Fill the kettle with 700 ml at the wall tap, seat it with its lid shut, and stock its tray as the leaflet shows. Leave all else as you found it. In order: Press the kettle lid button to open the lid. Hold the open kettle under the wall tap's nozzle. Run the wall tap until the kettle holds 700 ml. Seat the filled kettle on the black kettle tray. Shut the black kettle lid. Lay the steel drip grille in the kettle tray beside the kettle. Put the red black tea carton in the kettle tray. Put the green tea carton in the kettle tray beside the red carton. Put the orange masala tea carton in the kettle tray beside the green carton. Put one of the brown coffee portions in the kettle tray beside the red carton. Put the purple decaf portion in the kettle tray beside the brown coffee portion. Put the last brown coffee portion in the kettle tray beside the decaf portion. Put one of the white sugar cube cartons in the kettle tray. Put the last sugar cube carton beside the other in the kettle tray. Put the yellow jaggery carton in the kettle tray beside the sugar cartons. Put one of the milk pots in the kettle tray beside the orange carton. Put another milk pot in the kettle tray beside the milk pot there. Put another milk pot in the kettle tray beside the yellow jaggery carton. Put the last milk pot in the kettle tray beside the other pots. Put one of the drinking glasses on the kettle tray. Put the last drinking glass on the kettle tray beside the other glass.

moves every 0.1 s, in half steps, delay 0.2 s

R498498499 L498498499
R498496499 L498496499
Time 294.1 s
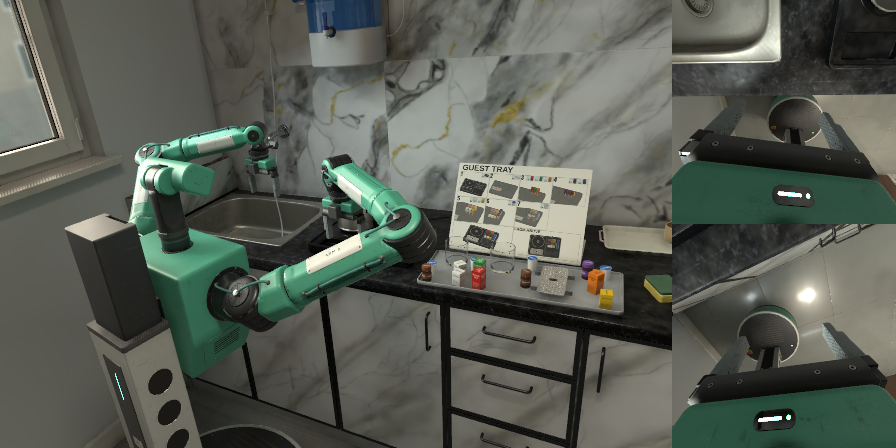C523 R494652576500600499577500436110e529611491 L425642668500600500577500437110e333601667

R499488497e501490503 L499488497e504490501
R499476497e501478503 L499476497e504478501
R499466497e501466503 L499466497e504468501
R496458499e501460504 L496458499e504462501
R498448499e499454504 L498448499e504456499
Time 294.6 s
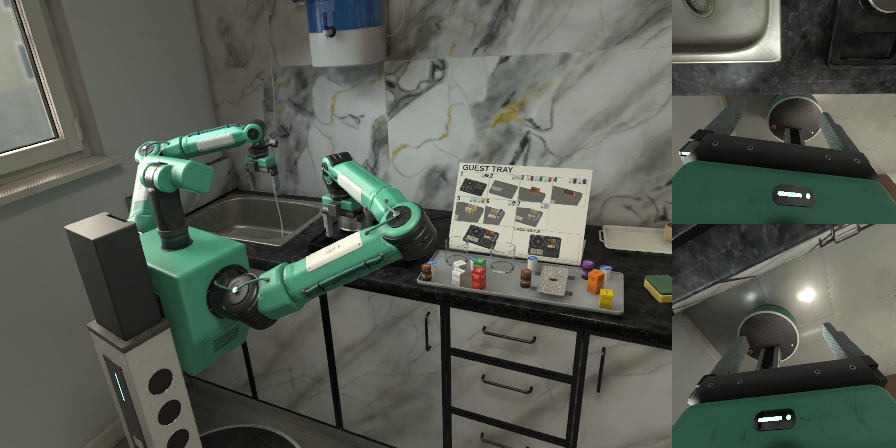C523 R494650576500600499577500436110e529608491 L425639668499600500577500437110e333599667

R498442499e499454504 L498442499e505454498
R499450497e501458504 L499452497e504458499
R499460497e501460503 L499458497e504460501
R498460499e501460503 L498458499e504460501
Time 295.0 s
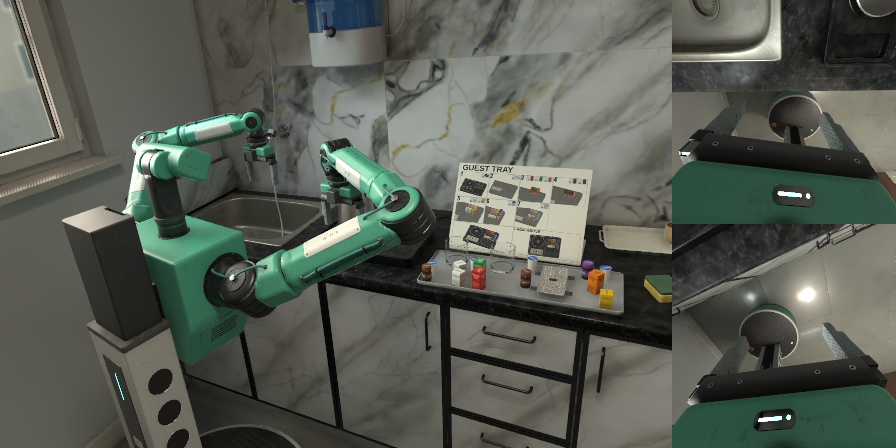C523 R494640576500600499577500436110e529599491 L425629668499600500577500437110e333590666

R498458499e501460504 L498458499e504460501
R498456499e501460504 L497458497e504460501
R498458499e501460503 L499458497e504460501
R498456499e501458503 L498454499e504458501
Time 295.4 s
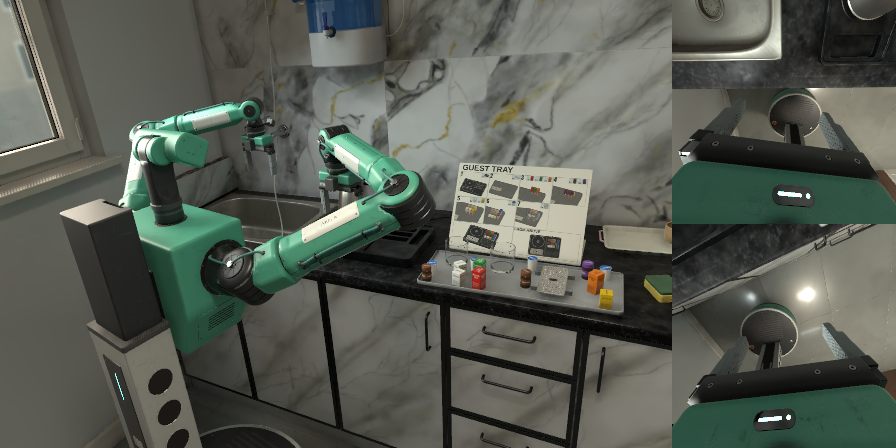C523 R494631576500600499577500436110e529590491 L425620668499600500577500437110e333581666

R499454497e501456503 L498454499e504458501
R499452497e501456503 L499454497e504456501
R499454497e501456503 L499454497e504456501
R498456499e501456503 L499454497e504456501
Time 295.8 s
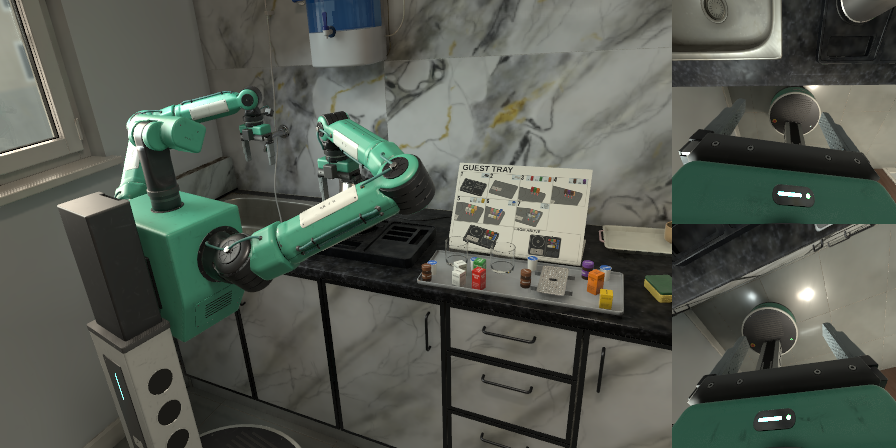C523 R494622576500600499577500436110e529582491 L425611668499600500577500437110e333572667

R498456499e501456504 L498454499e504456501
R496454499e501456504 L498454499e502456501
R497456497e501458503 L496456499e504458501
R499454497e499456502 L497454497e504456501
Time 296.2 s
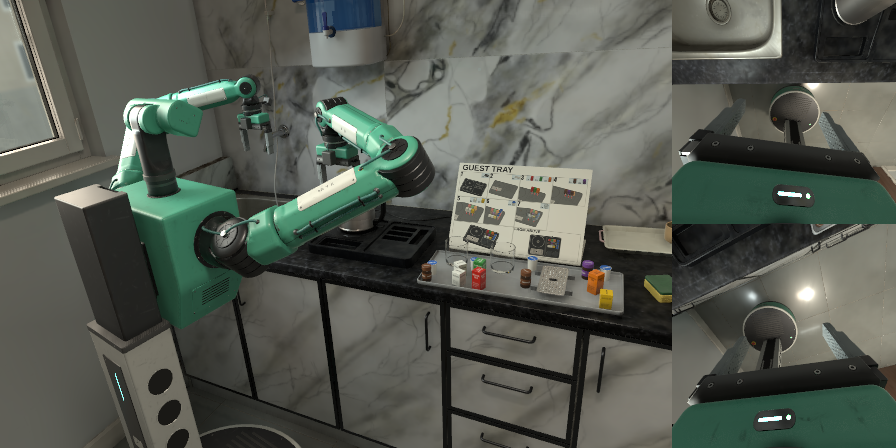C523 R494613576500600499577500436110e529572491 L425602668499600500577500437110e333563667

R499454497e501456503 L499454497e504458501
R498458499e501458504 L499458497e504458501
R498466499e503460503 L498468499e503462503
R498480499e501474503 L498480499e501474503
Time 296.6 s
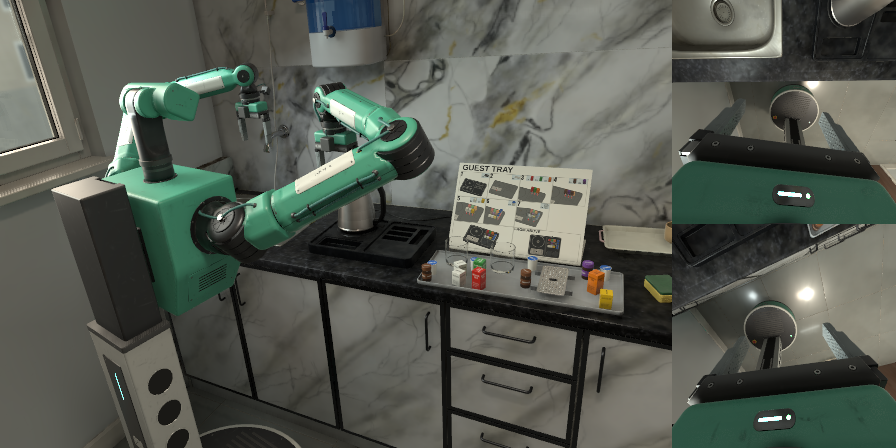C523 R494604576500600499577500436110e529563491 L425593668499600500577500437110e333554667

hold
R499496497
hold
hold
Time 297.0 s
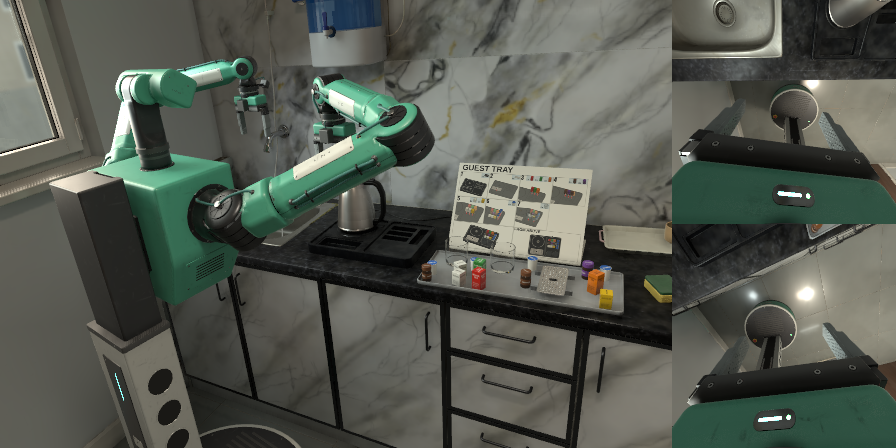C523 R494599576500600499577500436110e529557491 L425589668499600500577500437110e333548667

L497496497
L501498498501500498480
L519508500506502496500
L543518505511506493500
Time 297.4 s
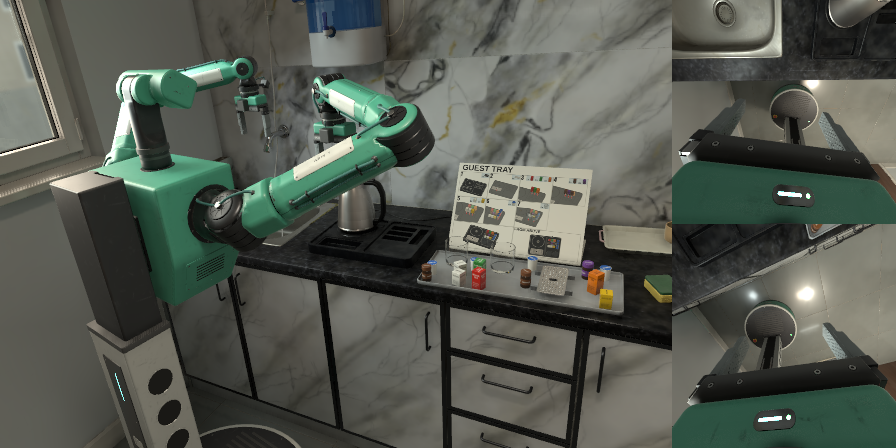C523 R494599576500600499577500436110e529557491 L425588668499600500577500437110e333548667

L573532509516508491500
L596542511520510486500
L609546511523512483500e574504501
L609546511523514483500e575504499
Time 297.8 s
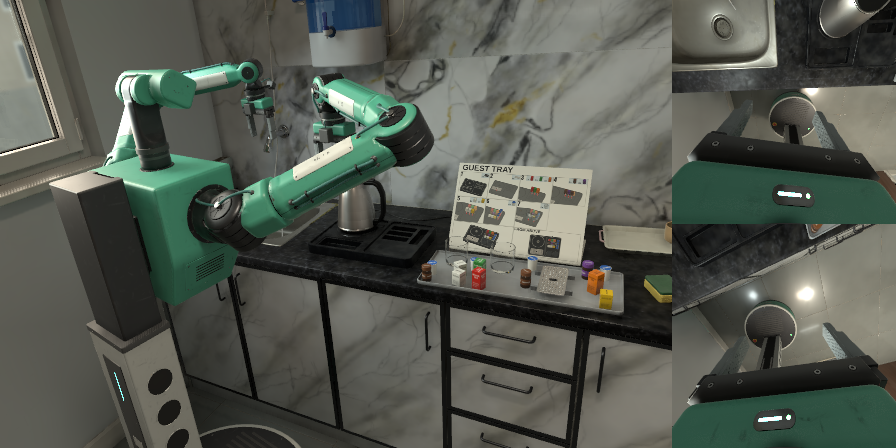C523 R494599576500600499577500436110e529557491 L431591669503600505576501435090e339548667

L606544512523514483500e577510498
L608544513524512481500e580516497
L608546513526512482500
L608546513526512482500
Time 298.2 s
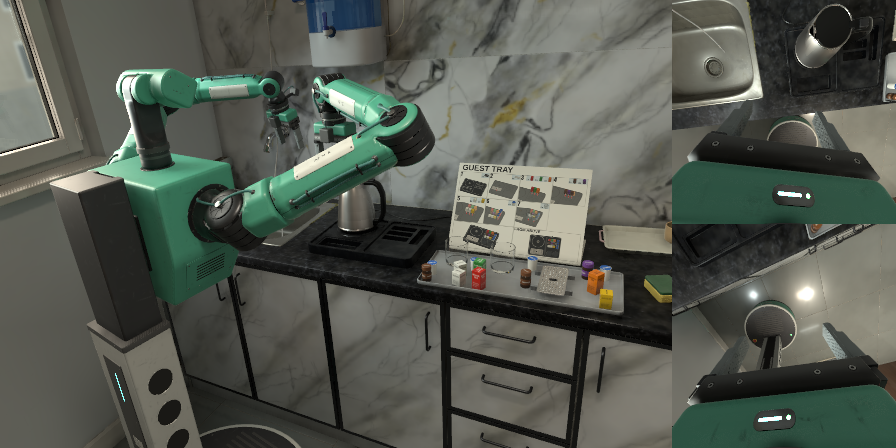C523 R494599576500600499577500436110e529557491 L457602672516596522569505428090e354550667

L610544512524514481500
L604542512523512483500e579526486
L584534509520510486500
R496498499 L560524504515508488500
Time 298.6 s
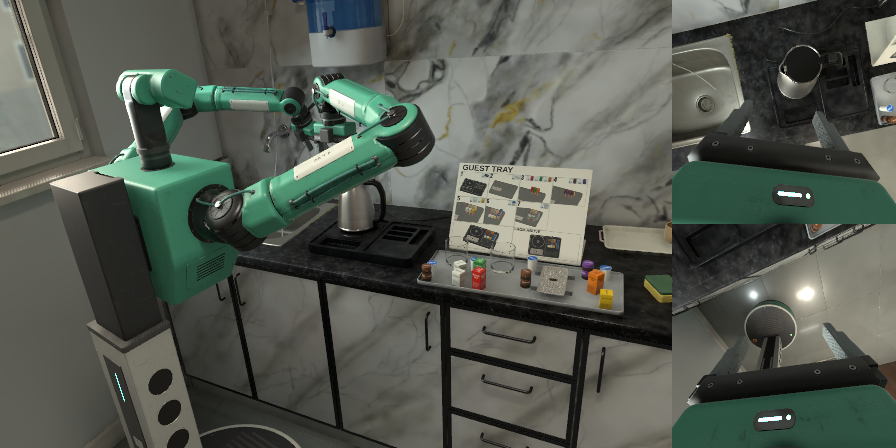C523 R494599576500600499577500436110e529557491 L480612675530589536563510423090e371554666

L528510504
L508502503
L497498501501500498500
hold
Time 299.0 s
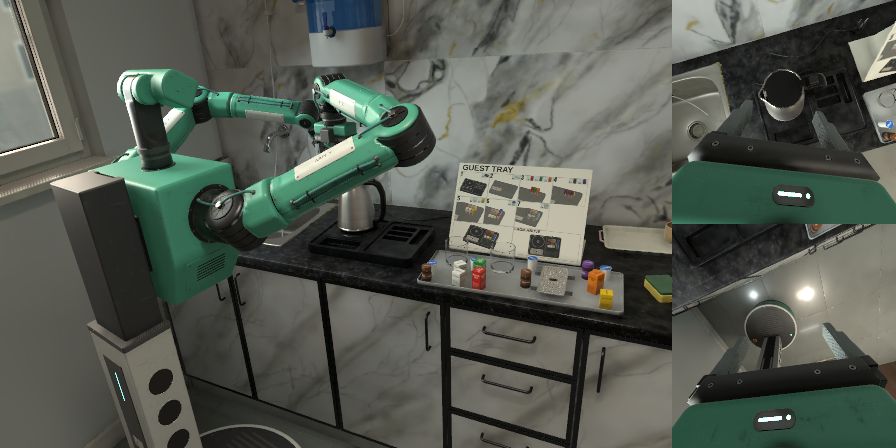C523 R494599576500600499577500436110e529557491 L493618677538582543560514421090e380558664

hold
R496498501
R491500501502502505500
R486500503506504513500
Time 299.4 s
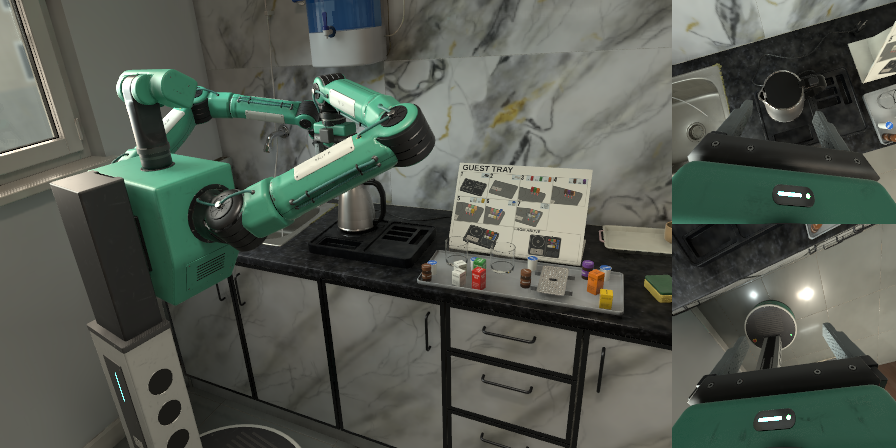C523 R494599576500600499577500436110e529557491 L493618677538582543560514421090e381558664

R483502507508506518500
R477500511511510523500e504514489
R472498513513512530500e504516482
R469494516514516537500e507526479
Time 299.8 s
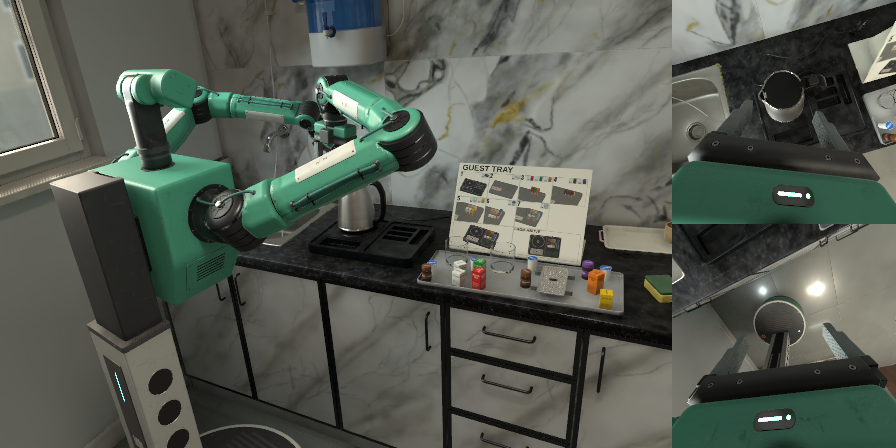C523 R492600577490599504574510434110e530559490 L493618677538582543560514421090e381558664

R467488520519520543500e508532473
R468480525519524547500e507534469
R471468528521528554500e506538466
R478456532523532559500e505542462
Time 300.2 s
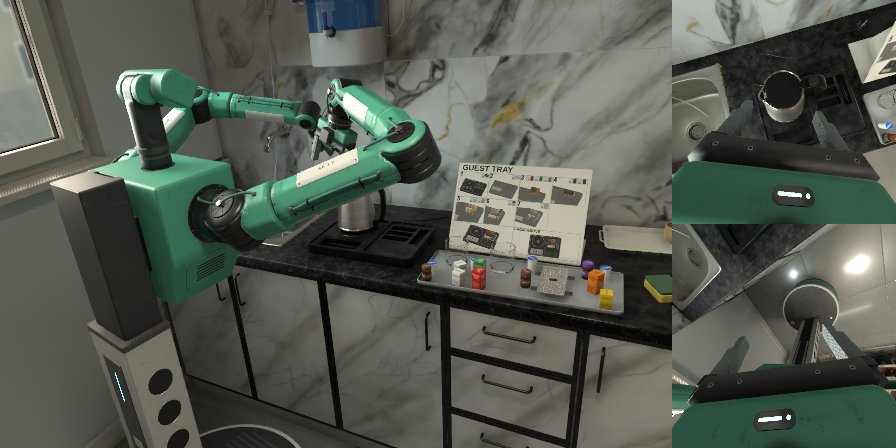C523 R486598581465592518559537428110e531564484 L493618677538582543560513421090e381558664

R492444535524538564500e503544456
R508432537524544568500e500546453
R530422536523548572500e497548450
R556414535524554576500e492550444
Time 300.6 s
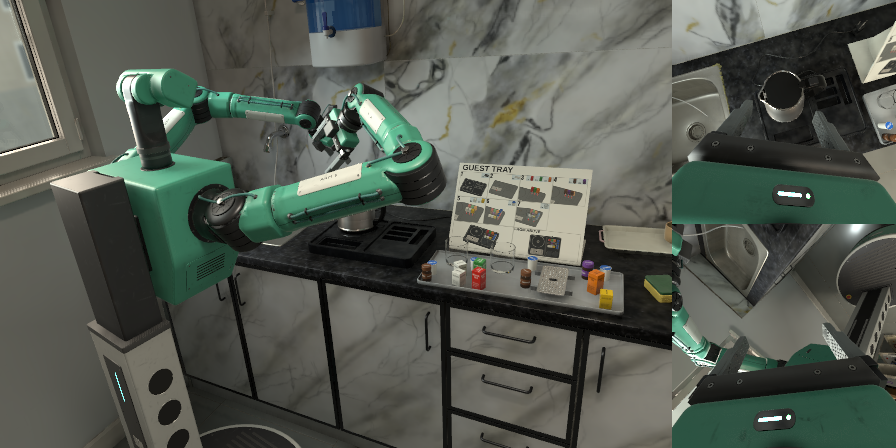C523 R483589588438565543517565426110e532572476 L493618677538582543560513421090e381558664

R585412528524558581500e487548440
R617416516523562585500
R651426501520568588500
R678444483517570589500
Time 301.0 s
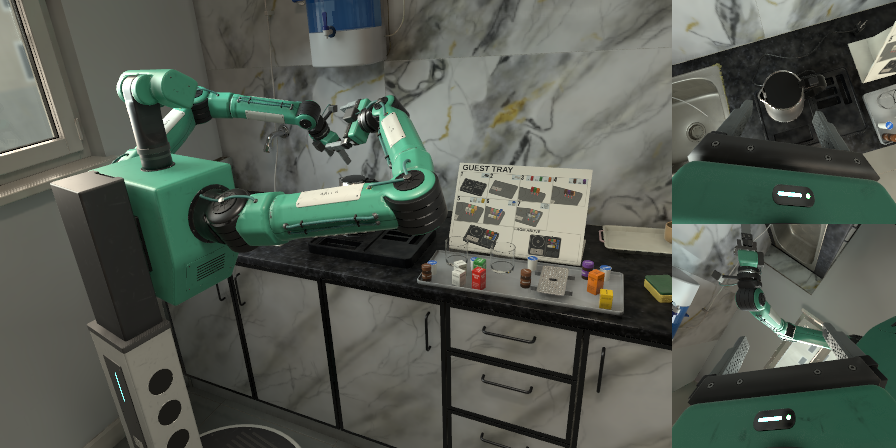C523 R497571595438518576451567444110e530582464 L493618677538582543560514421090e380558664

R703466460514574590500
R722496433513576594500
R725526406513578594500
R722552390511578595500
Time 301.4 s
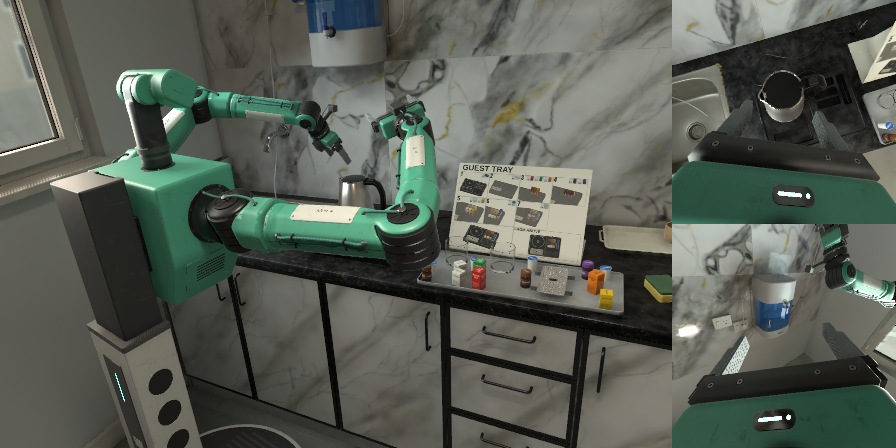C523 R537562590486482597403521490110e524592450 L493618677538582543560514421090e380558664

R701562396509570594500
R670566416508560590500
R643578432506552589500
R617592435504548589500
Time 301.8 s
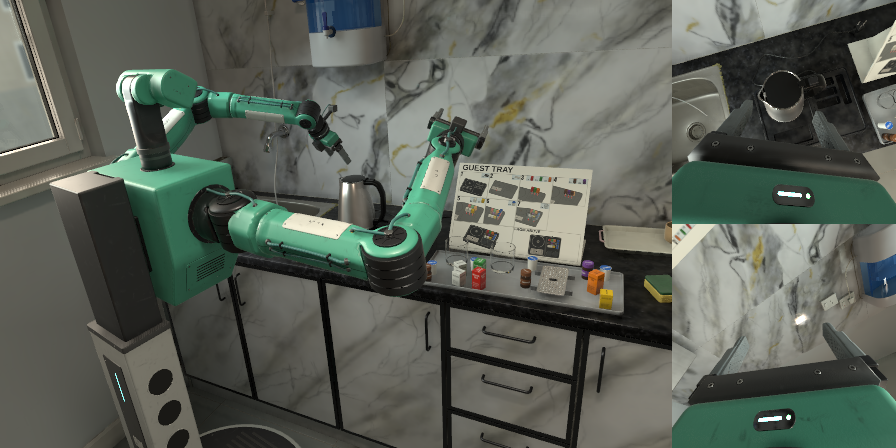C523 R581573569548488587419455538110e517597438 L493618677538582543560514421090e380558664

R585604435503544588500
R555612435499540587500
R527612442498534584500
R501608449498528584500
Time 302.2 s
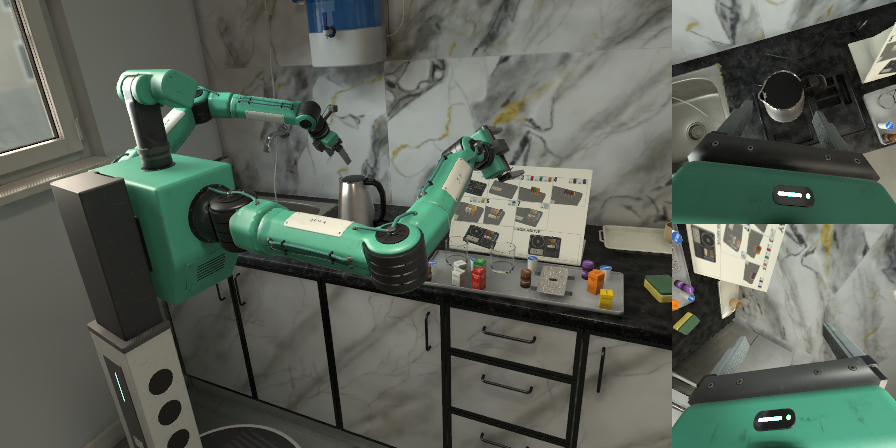C523 R603591557570520569470421554110e518597440 L494618677538582543560513421090e380558664

R479598457496522582500
R460584462495518579500
R446568468496512575500
R435554475498508571500
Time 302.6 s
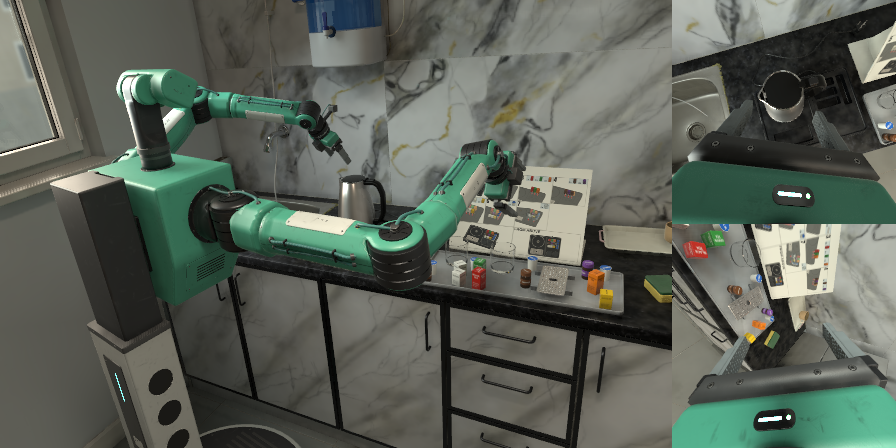C523 R604617544554566553537425555110e519597442 L494618677538582543560514421090e380558664

R431540480497504567500
R430524483497500561500
R431512486499498555500
R434502487501496551500
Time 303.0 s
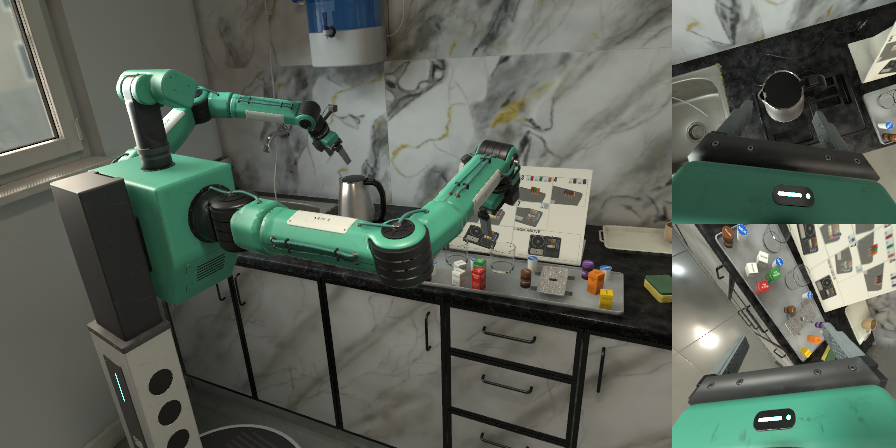C523 R593627540522584549569451554110e520597443 L493618677538582543560514421090e380558664

R440494489501494545500
R446488491501492539500
R454486492501494534500
R460484492501494528500
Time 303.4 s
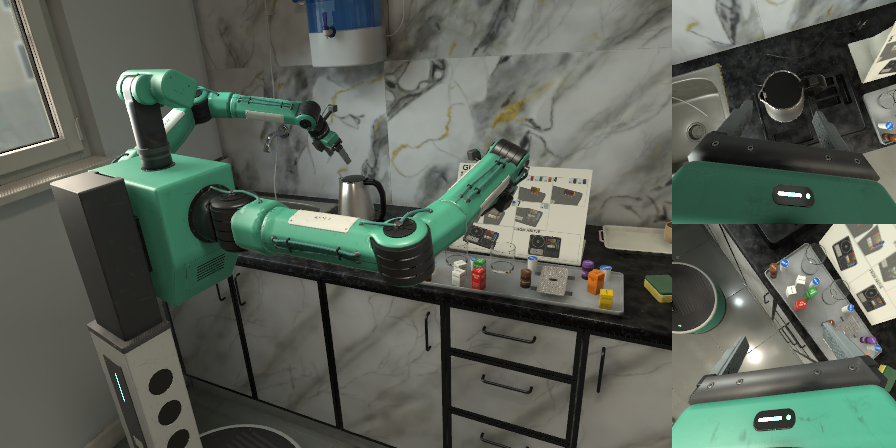C523 R579628537485586549581482556110e521597444 L493618677538582543560514421090e380558664

R467484492502494524500
R474486495502494518500
R482490496502496511500
R490492499
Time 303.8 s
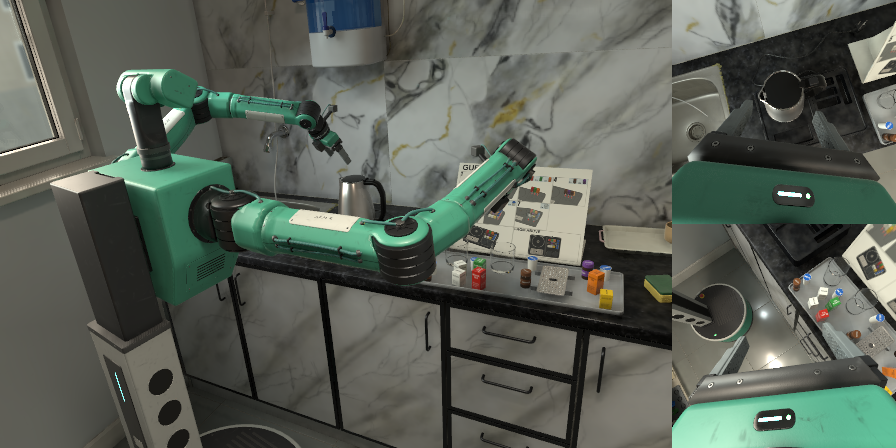C523 R571625535467580549580497559110e522597445 L493618677538582543560514421090e380558664

R494496498499500502500
hold
hold
hold
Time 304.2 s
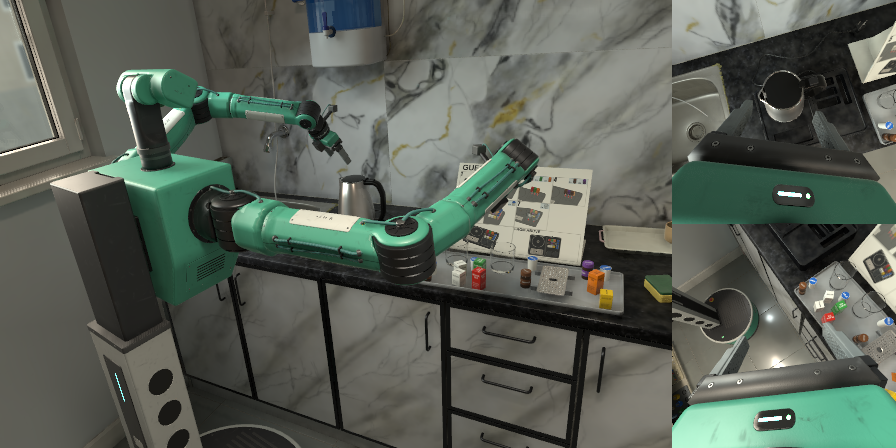C523 R570625535463579549580500560110e522597446 L493618677538582543560514421090e380558664

hold
R496496501
R494494500
hold
R494496498
hold
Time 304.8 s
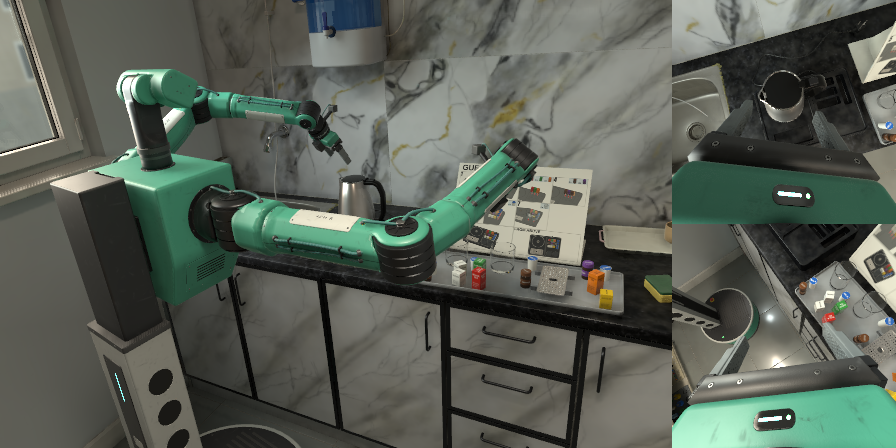C523 R570624535463579549580500560110e522597446 L493618677538582543560514421090e380558664

hold
hold
B504505506
B511514516
R495496507 B520524527
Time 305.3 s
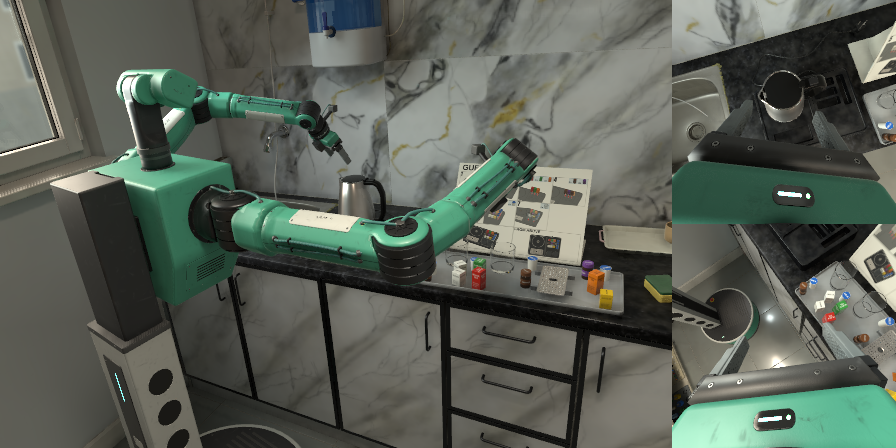C523 R570624535463579549580500560110e522597445 L493618677538582543560514421090e380558664

B527533537
L494502511 B533542547
B537549554
B539551557
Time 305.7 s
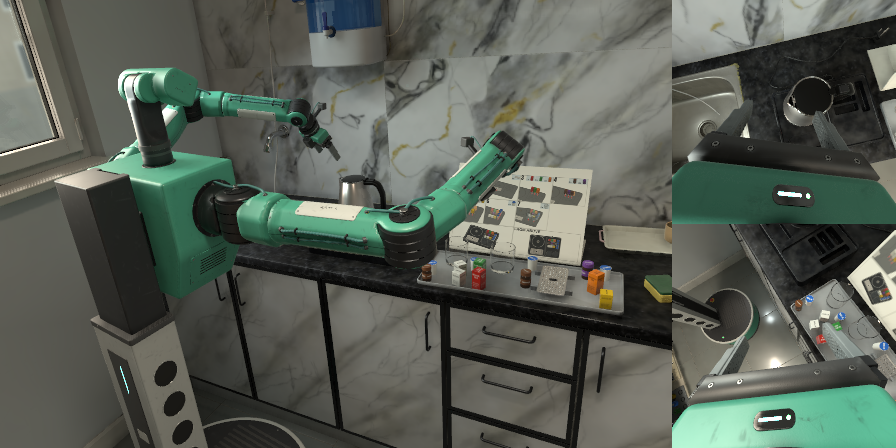C523 R567624559460579546575500566110e525597467 L481618695535582546565514425090e368558675

B541552559
B540552558
B538549555
B533544549
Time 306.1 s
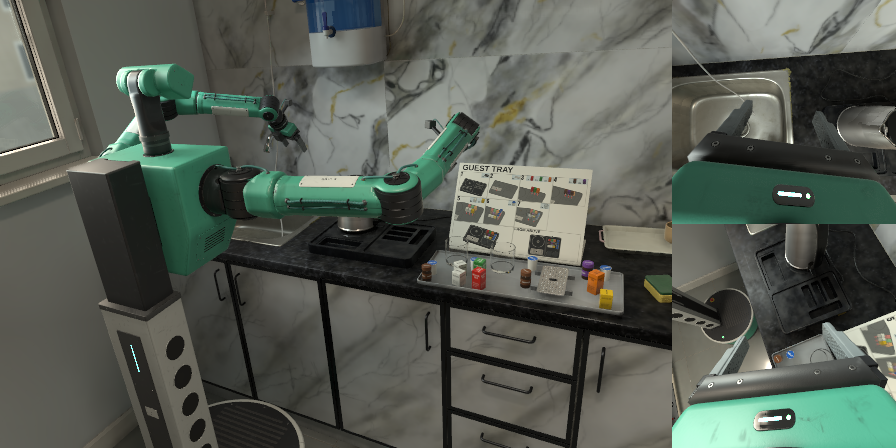C523 R552624615453579539564500577110e526597517 L445618736527582551576513437090e338558697

B528536542
B522527531
B515517520
B506508509
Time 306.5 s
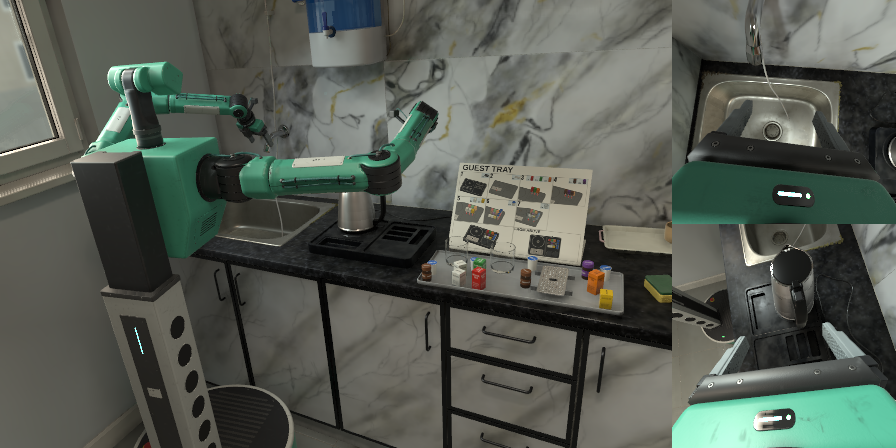C523 R531624662448579531552500585110e520597561 L408619766520582554585513449090e308558712

hold
hold
hold
hold
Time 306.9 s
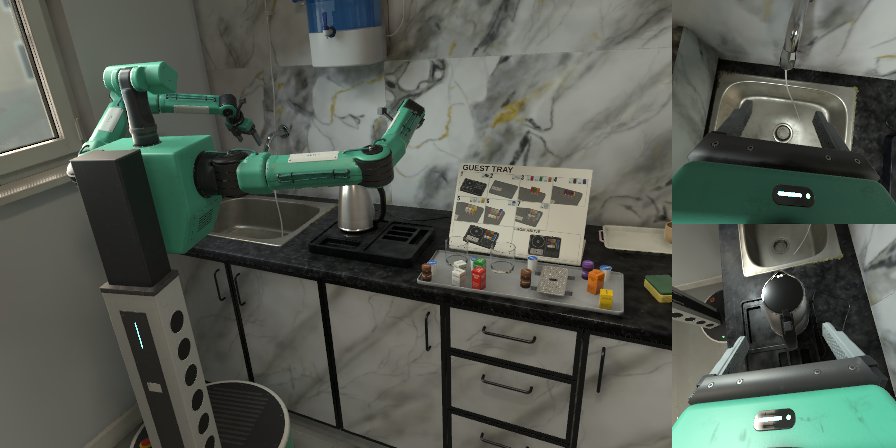C523 R525624673446579530549500587110e518597572 L398618772518582555587513452090e300558715

hold
hold
hold
hold
